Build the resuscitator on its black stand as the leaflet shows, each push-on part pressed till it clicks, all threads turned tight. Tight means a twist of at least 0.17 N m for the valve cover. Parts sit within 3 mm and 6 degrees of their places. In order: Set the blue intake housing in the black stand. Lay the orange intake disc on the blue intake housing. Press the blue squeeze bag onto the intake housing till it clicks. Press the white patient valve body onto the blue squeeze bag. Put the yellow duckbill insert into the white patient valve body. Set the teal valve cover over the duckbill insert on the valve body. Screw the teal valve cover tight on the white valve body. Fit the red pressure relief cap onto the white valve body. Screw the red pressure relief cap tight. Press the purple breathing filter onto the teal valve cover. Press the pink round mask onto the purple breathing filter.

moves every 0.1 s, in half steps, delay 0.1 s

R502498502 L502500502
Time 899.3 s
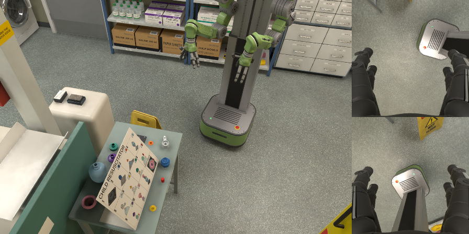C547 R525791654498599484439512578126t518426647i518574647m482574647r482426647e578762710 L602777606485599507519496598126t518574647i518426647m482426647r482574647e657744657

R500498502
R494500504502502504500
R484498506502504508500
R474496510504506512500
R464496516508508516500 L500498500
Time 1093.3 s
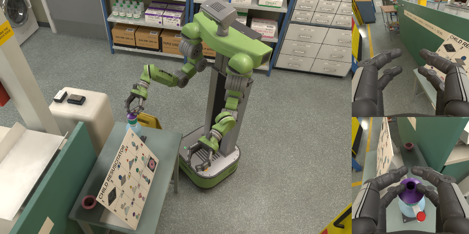C547 R440773517461548421410500544008t519487645i518512645m482517645r482484645e507791608 L521754420440527424421500562030t519523646i518478646m482477646r482523647e575789520

R492520498t500507497i500489496m500485496r500514496
R494506498i500492497
R496494500t500502500i500497499m500486496r500513496
R500486502t500495503i500507503m500497500r500502500
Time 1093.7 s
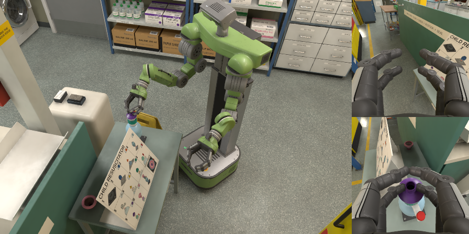C547 R439773516462551423410501545000t519492643i518505642m482516645r482484646e505789606 L520754419441528424421500562030t519523646i518478646m482477646r482523647e575789520

R502482502t500495502i500508503
R504484504m500497499r500503499
R502490504t500502498i500497498m500490496r500510496
Rt500507497i500490496m500485494r500515494
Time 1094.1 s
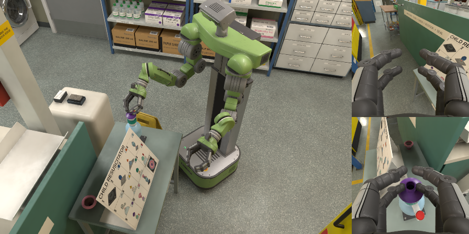C547 R439771516462552423411501545009t519487645i518512645m482517646r482483646e505788606 L520754419441528424421500562030t519523646i518478646m482477646r482523647e575789520

Ri500490496r500515494
hold
R502500502i500497499m500487495r500513495
R502506502t500496501i500504501m500494497r500507497
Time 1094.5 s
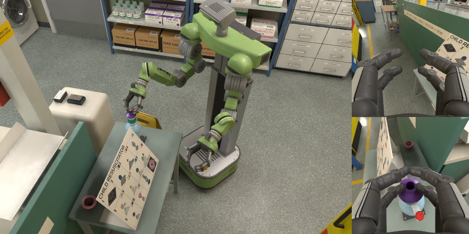C547 R439770516462552423411501545000t519492643i518505642m482515646r482484646e505787606 L520754419441528424421500562030t519523646i518478646m482477646r482523647e575789520

R502510502t500487503i500515504m500504500r500496500e500514498 Le500498500
R502508502t500483503i500520504m500510501r500490501e496516496 Le500496500
R502504502t500486502m500511501r500490500
Rr500492501
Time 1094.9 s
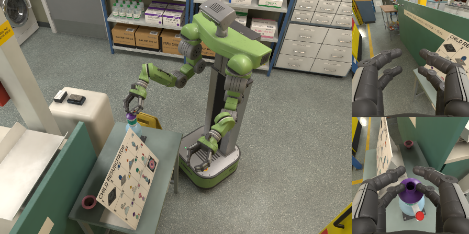C547 R439772516462551423411501545025t519479646i518519646m482521646r482479646e505790605 L520754419441528424421500562030t519523646i518478646m482477646r482523647e575789520

Rm500504500r500497500
Rm500501500
Ri500501500
Rm500499500
hold
R500500504
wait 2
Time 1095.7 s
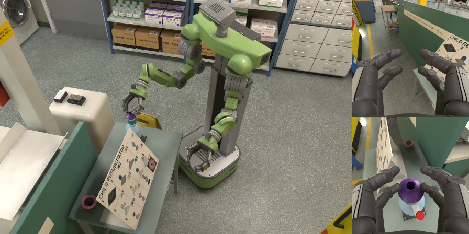C547 R439772516462552423411501545036t519474646i518526646m482526646r482474647e505790606 L520754419441527424421500562030t519523646i518478646m482477646r482523647e575789520

R502486502
R502472502
R502460502
R498454506500502502500
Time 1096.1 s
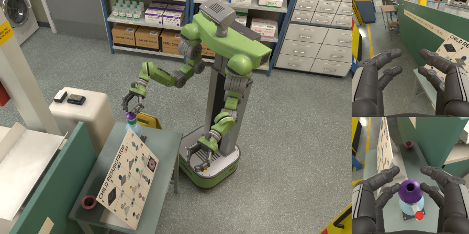C547 R439768516462552423411501545036t519474646i518526646m482526646r482474647e503787604 L520754419441527424421500562030t519523646i518478646m482477646r482523647e575789520

R480456528498508502500
R461458553494516502500
R445472575492522504500
R437486587492524506500
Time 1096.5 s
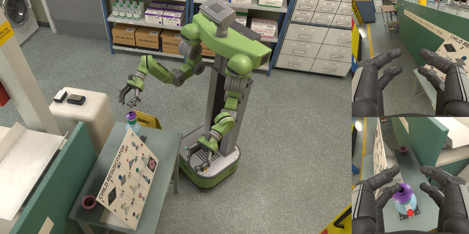C547 R431760526454548426415501553036t519474646i518526646m482526646r482474647e502785606 L520754419440527424421500562030t519523646i518478646m482477646r482523647e575789520

R435496591494524506500
R437500593494526506500
R439500593494526508500
R439500593494526508500
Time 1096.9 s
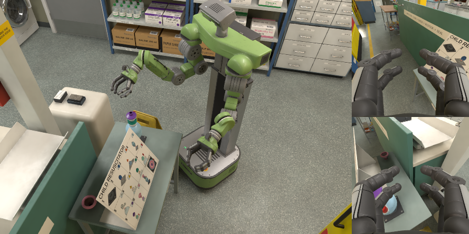C547 R417759545439542433426501568036t519474646i518526646m482526646r482474647e502788612 L520754419440527424421500562030t519523646i518478646m482477646r482523647e575789520

R441498593494526508500
R441500595494526508500
R443500595494526508500
R445498597494526508500
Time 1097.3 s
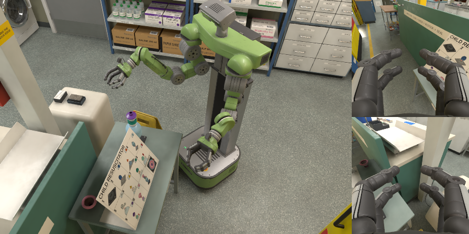C547 R403759565426536444440501580036t519474646i518526646m482526646r482474647e502791617 L520754419440527424421500562030t519523646i518478646m482477646r482523647e575789520

R445498595496526508500
R447498593496524508500
R453502587496522508500
R459506579498518506500
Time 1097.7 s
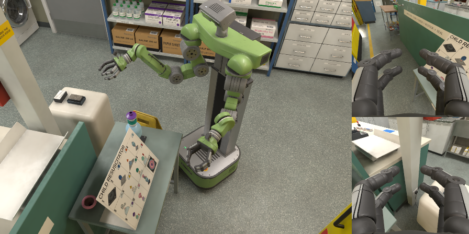C547 R391759585415530456454501589036t519474646i518526646m482526646r482474647e500792620 L520754419440527424421500562030t519523646i518478646m482477646r482523647e575789520

R467516564500512506500
R473524546500508504500
R486518524
hold
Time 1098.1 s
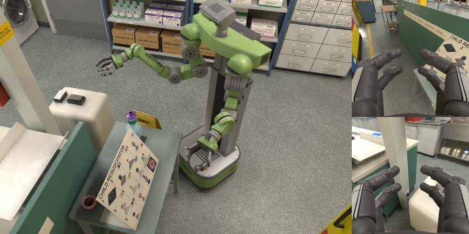C547 R385763595412528461460500591036t519474646i518526646m482526646r482474647e500794622 L520754419441527424421500562030t519523646i518478646m482477646r482523647e575789520

hold
hold
R502500502
hold
B500502498
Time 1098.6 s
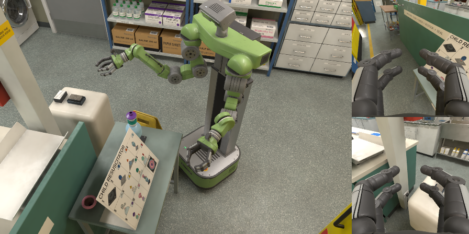C547 R385763595412528461460500592036t519474646i518526646m482526646r482474647e500794622 L520754419441527424421500562030t519523646i518478646m482477646r482523647e575789520

B500506495
B501512491
B501517487
B501521484
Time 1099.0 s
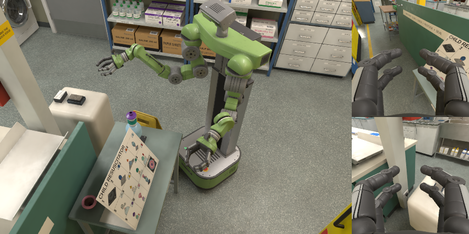C547 R387763597411528463462500592036t519474646i518526646m482526646r482474647e503794620 L519753418439527425423500563030t519523646i518478646m482477646r482523647e576789517

B501525480
B502530477
B502534473
B502538470
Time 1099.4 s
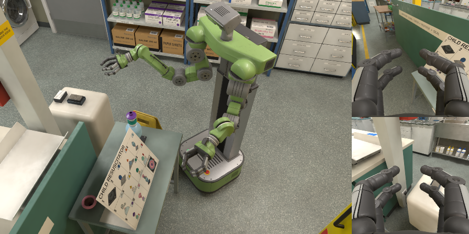C547 R394763598409528469467500595036t519474646i518526646m482526646r482474647e512794615 L514754412435527429427500568030t519523646i518478646m482477646r482523647e577789506

B503542466
B504546463
B504550461
B504553459
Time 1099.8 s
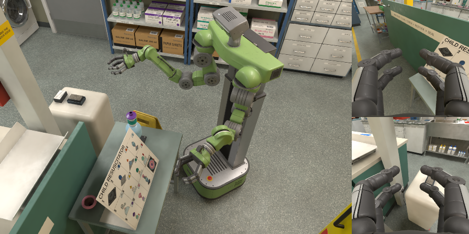C547 R405763601406528478477500597036t519474646i518526646m482526646r482474647e524794604 L505754403428527437434500575030t519523646i518478646m482477646r482523647e578789489

B504557456
B505559453
B505562451
B505564449
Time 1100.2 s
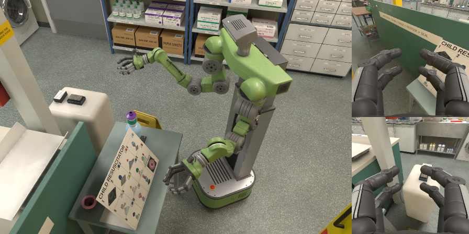C547 R420763602404528491490500600036t519474646i518526646m482526646r482474647e539794589 L493754392420527447445500583030t519523646i518478646m482477646r482523647e576789468

B505566447
B506568446
B507570445
B507571444
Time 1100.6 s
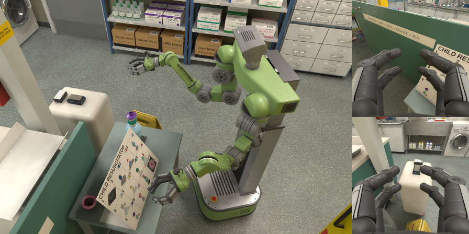C547 R437763600404528506506500600036t519474646i518526646m482526646r482474647e553794569 L477754382412527460459500591030t519523646i518478646m482477646r482523647e571789443

B506572443
B506572443
B507572443
R502498500 B507572443
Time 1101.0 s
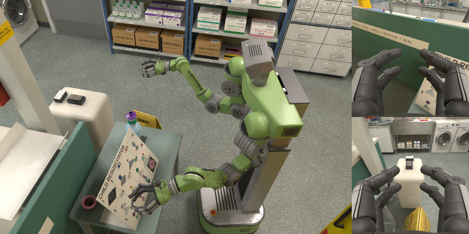C547 R456763596406528522523500597036t519474646i518526646m482526646r482474647e564794545 L457754374407527476475500597030t519523646i518478646m482477646r482523647e560789418

B506573442
B506572443
B507571444
B507570445
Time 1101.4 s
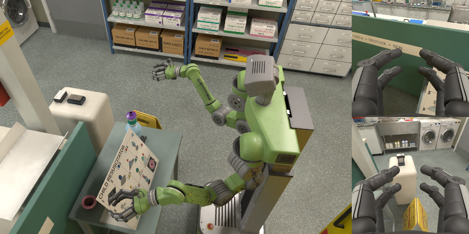C547 R473763588412528538539500592036t519474646i518526646m482526646r482474647e571794520 L437754369404527492491500600030t519523646i518478646m482477646r482523647e546789396

B506568446
B505566447
B505564449
B505562451
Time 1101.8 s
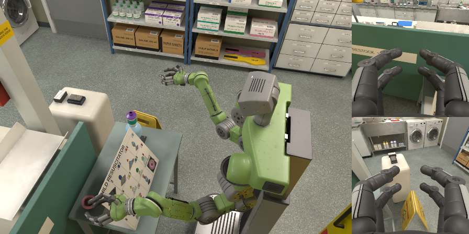C547 R488763579419528551553500584036t519474646i518526646m482526646r482474647e574794496 L417754368404528507507500600030t519523646i518478646m482477646r482523647e529789377

B505559454
B505556456
B504553458
B503549461
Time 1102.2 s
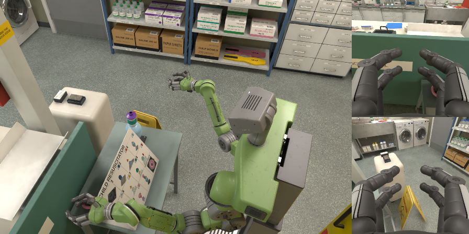C547 R499763569427528562564500576036t519474646i518526646m482526646r482474647e573794476 L400754370406528520521500598030t519523646i518478646m482477646r482523647e513789364

B503545464
B503542467
B503538470
B502534473
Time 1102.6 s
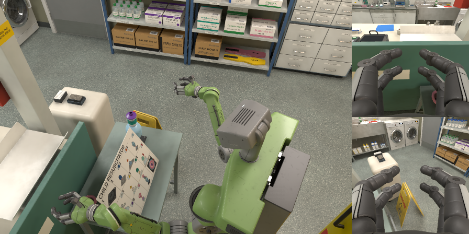C547 R507763560434528569572500569036t519474646i518526646m482526646r482474647e571794460 L388754373409527530531500595030t519523646i518478646m482477646r482523647e500789355

B502530476
B501525480
B501520484
B501516488
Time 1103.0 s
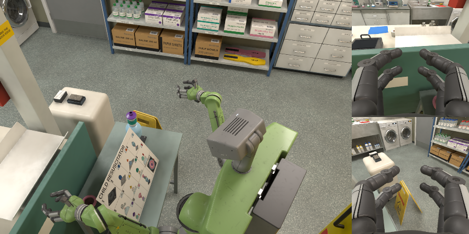C547 R511762554438528574577500564036t519474646i518526646m482526646r482474647e569794451 L379754375411528536537500593030t519523646i518478646m482477646r482523647e492789351

B501511491
B500506495
hold
hold
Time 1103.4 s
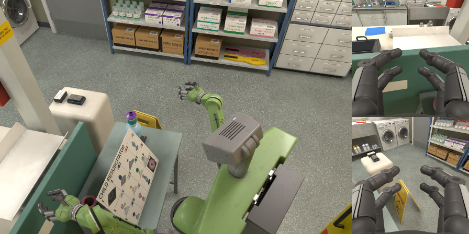C547 R512763552440528575578500562036t519474646i518526646m482526646r482474647e568794449 L377754376412528538540500592030t519523646i518478646m482477646r482523647e489789350

hold
hold
hold
L520490504500506500500t500502500i500498500m500498500r500502500e502500500
